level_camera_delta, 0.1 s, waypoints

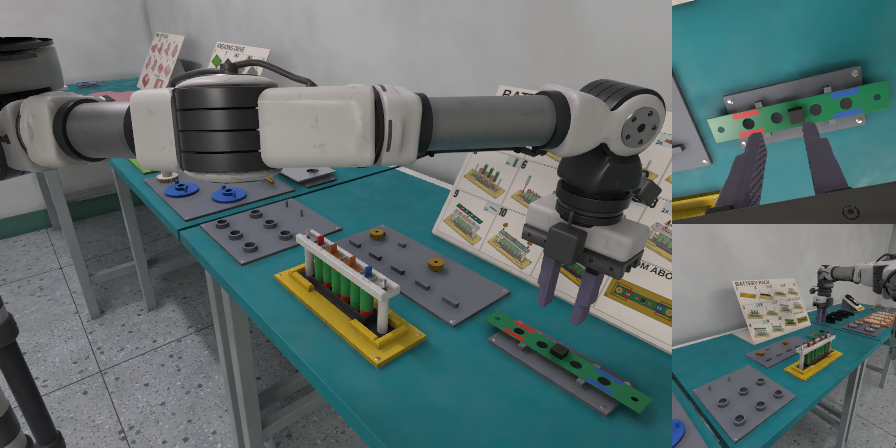R 267 331 441, 0 100 1, 60 1 -80, 32. Base. Camera 409, -1 45 89, 100 1 0

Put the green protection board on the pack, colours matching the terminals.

R508508486499500500500 B500500500
